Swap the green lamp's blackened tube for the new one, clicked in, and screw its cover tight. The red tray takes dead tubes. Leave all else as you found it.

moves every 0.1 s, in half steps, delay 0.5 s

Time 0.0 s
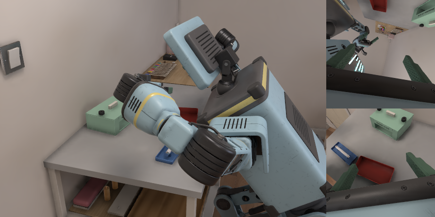C526 R527617589428563471460495591110e583633661 L491602502528535589405501530110e521598392

hold
R500494500 L500494500e504490501
R503482499e492488498 L503482499e511470504
R503468499e491478495 L504468499e517448506
R503458499e494466494 L504456499e518434508
R503448499499500502500e492458493 L502448501499500502500e520428511
R500450500e494460494 L500452500e516436509
R499456502e496460494 L498456499e512444508
R498462499e499464496 L498464499e508450507
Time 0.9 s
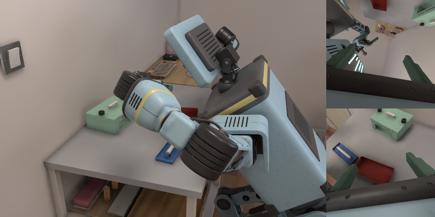C526 R527614588428563471460495591110e582632660 L491599502528535589405501530110e522595393

R500464500e501466496 L500466500e507452504
R500462500e501464496 L499462502e506450506
R500462500e501464496 L499460502e506450506
R497462501e499464496 L498460499e508448507
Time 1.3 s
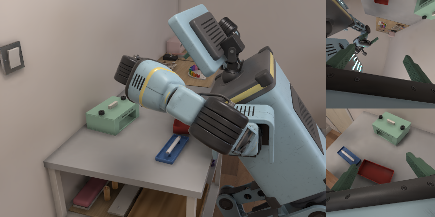C526 R528604588427562471460495591110e580623659 L492588502528535589405500530110e526580395

R497462501e499464496 L498462499e508448509
R497470501501500498500e503470497 L497472501e504452508
R497484501e504482499 L497486501501500498500e503466505
Re502496501
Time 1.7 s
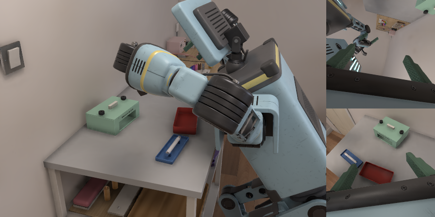C526 R528595588427562471460495591110e580615658 L492580502528535589405500530110e528569396

hold
L500498500
hold
hold
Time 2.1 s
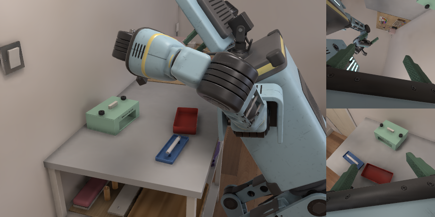C526 R527588589428563471459495591110e580608658 L491573502528535589405501530110e530558398

R500500500 B500501503
B498502512
B496505525
B493508539
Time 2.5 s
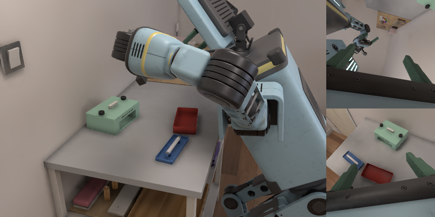C526 R527588589428563471460495591110e581607657 L491573502528535589405501530110e530556398

B492510550
B490511559
B489513566
B488514572
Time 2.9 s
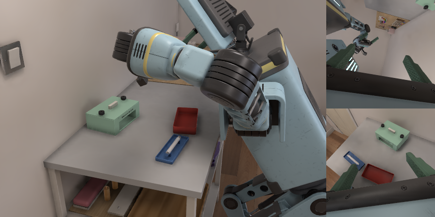C526 R525588586429563470457495590110e579607657 L491573499526535590404501527110e531556397

B488514574
B487514573
B488513570
B489512566
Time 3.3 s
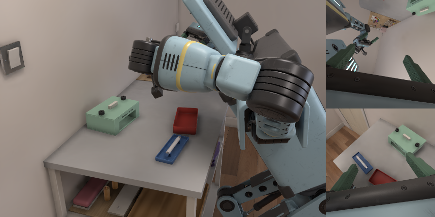C526 R516588568434563459443495582110e560607647 L497573476511535593401501512110e551556383

B490511558
B492509548
B494507537
B496505524
